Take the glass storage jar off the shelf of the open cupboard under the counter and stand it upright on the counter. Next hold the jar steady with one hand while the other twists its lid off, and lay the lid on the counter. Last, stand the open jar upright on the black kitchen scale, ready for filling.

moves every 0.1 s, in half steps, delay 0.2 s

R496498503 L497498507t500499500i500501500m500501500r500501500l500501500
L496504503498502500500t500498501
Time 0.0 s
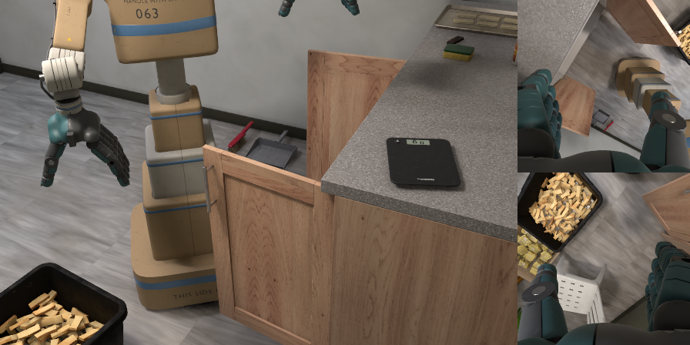C534 R386700546500600501598500519156t500404681i543593684m514593684r486593684l457593684e362660621 L538633647501600499402500482156t500597680i543407683m514407683r486407683l457407683e539558732

R498496502 L497514496494504503500t500491503i500504501m500504501r500504501l500504501
L499536484491506506500t500497501i500501500m500501500r500501500l500501500
L499560472485510509500t500492503i500503501m500503501r500503501l500503501
L497582460478516512500t500502499i500499500m500499500r500499500l500499500
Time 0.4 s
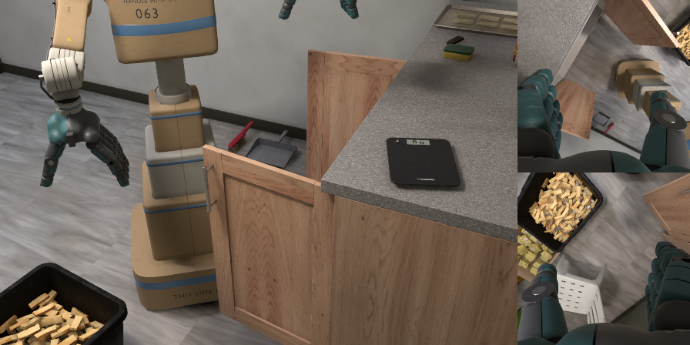C534 R386700546500600501598500519156t500404681i543593684m514593684r486593684l457593684e362660620 L538636646499600496401498484156t500593682i543409684m514409684r486409684l457409684e540559732

L495600450472518515500t500498501i500502501m500502501r500502501l500502501
L494608450466518516500t500493502i500504501m500504501r500504501l500504501
L492606455462516515500t500490503
L492596463462512513500t500492503
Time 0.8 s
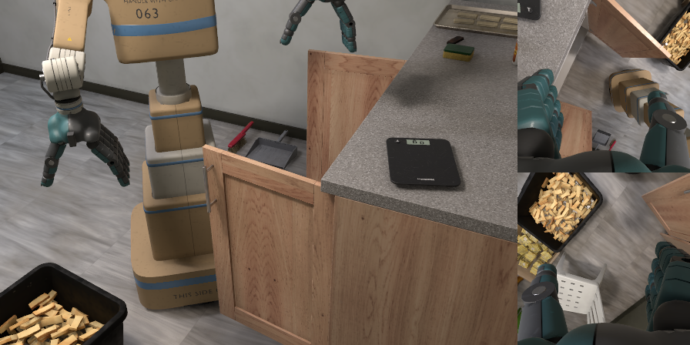C534 R387700546500600501598500519156t500404681i543593684m514593684r486593684l457593684e362660620 L538656635488597481401487497155t500591683i543410684m514410684r486410684l457410684e547568729

L492576477465508510500t500507497i500497499m500497499r500497499l500497499
L492558487467504508500e547614539
L492554491467502508500e550650554
L491552495467502508500e527608542
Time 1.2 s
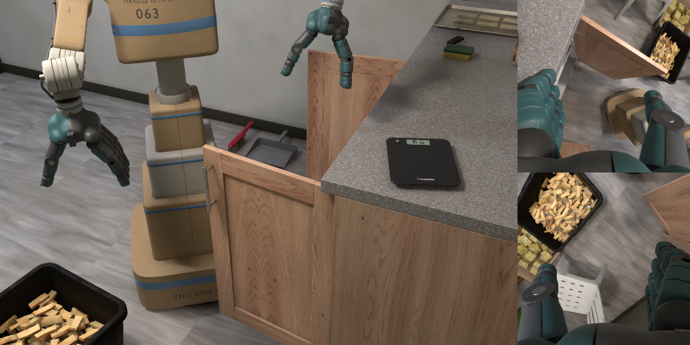C534 R386700546500600501598500519156t500404681i543593684m514593684r486593684l457593684e362660621 L536676626476588459403479511148t500586684i543412685m514412685r486412685l457412685e555581728

L493548505465500506500t500503498i500499499m500499499r500499499l500499499e506536523
L492542512464496504500e501528528
L494538513464494504500e505584552
L494538513462494504500
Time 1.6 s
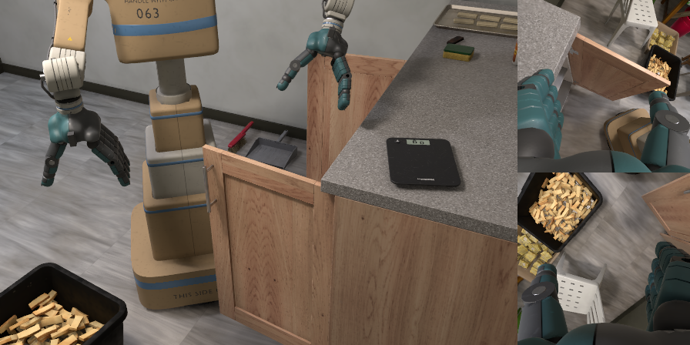C534 R387700546500600501598500519156t500404681i543593684m514593684r486593684l457593684e362660621 L534687623470575441405476518156t500592681i543410684m514410684r486410684l457410684e562601737

L499534518462490502500
L504524524463484498500
R496498503 L505518528465482496500
L502516526465482496500
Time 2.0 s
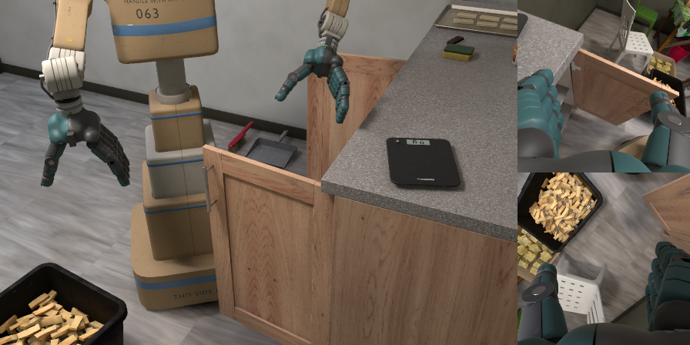C534 R387700546500600501598500519156t500404681i543593684m514593684r486593684l457593684e362660620 L534697625474552419404480518156t500593680i543410683m514410683r486410683l457410683e561623751

L502514522469482497500
L503506516479486497500
L506502511487488496500
L508504511491488495500
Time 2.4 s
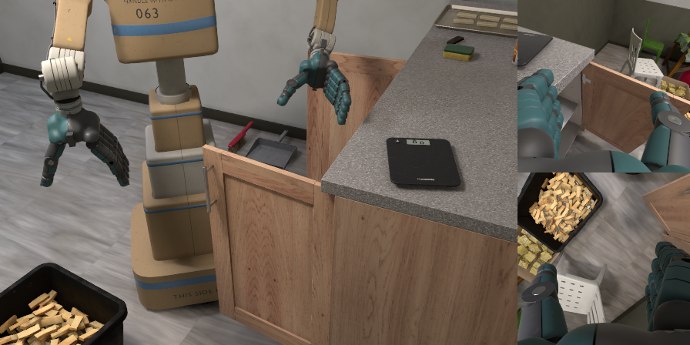C534 R386700546500600501598500519156t500404681i543593684m514593684r486593684l457593684e362660620 L535701629486531406401486510156t500593680i543409683m514409683r486409683l457409683e550645767

L506502511493488495500
L504500511493488495500
L504502511493488497500
L506502511491488497500
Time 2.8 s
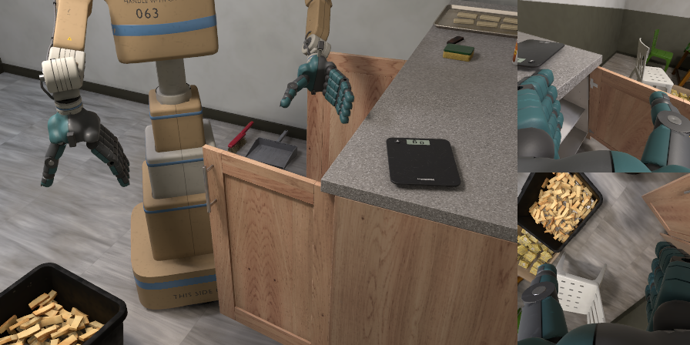C534 R386700546500600501598500519156t500404681i543593684m514593684r486593684l457593684e362660620 L537702631495524403401490503156t500593680i543409683m514409683r486409683l457409683e543654773

L506502511491490495500
L506502511491490495500
L508502511491490495500
L508502511491490495500
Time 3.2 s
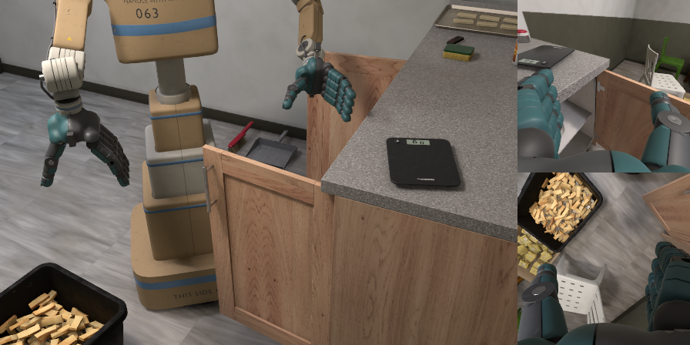C534 R386700546500600501598500519156t500404681i543593684m514593684r486593684l457593684e362660620 L538703633504518402400493495156t500593680i543409683m514409683r486409683l457409683e536662776

L509506517487480494500
L517512526482464489500
L517514528482462487500
L510510521488472490500
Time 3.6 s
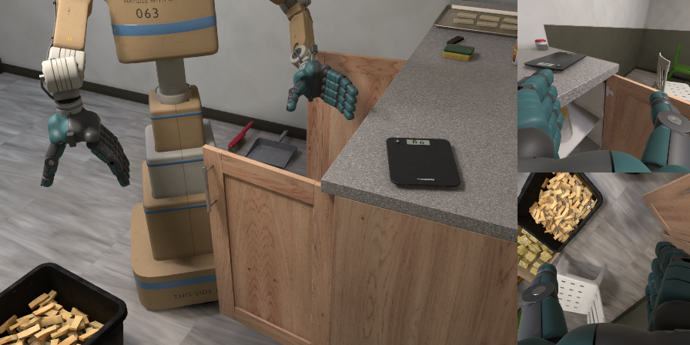C534 R386700546500600501598500519156t500404681i543593684m514593684r486593684l457593684e362660620 L540704635514511402401495486156t500593680i543409683m514409683r486409683l457409683e526670780

L504504511493484495500
L503500506498492500500
hold
hold
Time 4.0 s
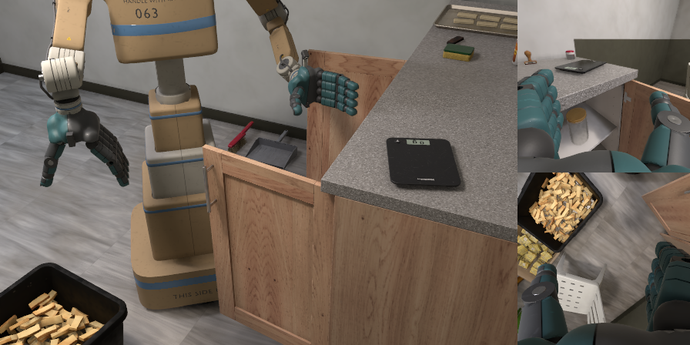C534 R386700546500600501598500519156t500404681i543593684m514593684r486593684l457593684e362660620 L543706639536499407407500464156t500593680i543409683m514409683r486409683l457409683e506684780

hold
hold
hold
L494494503
hold
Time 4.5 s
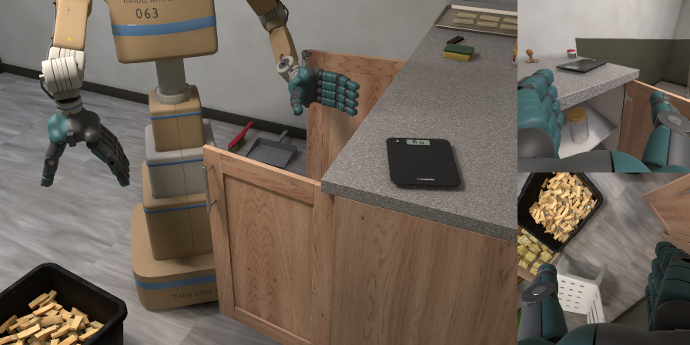C534 R386700546500600501598500519156t500404681i543593684m514593684r486593684l457593684e362660620 L544706640536500407407499464156t500593680i543409683m514409683r486409683l457409683e506684780

hold
hold
R498498502 L498498502
R498506502e504504497 L498506502e503512495
R498518502e504516497 L498518502e503522495
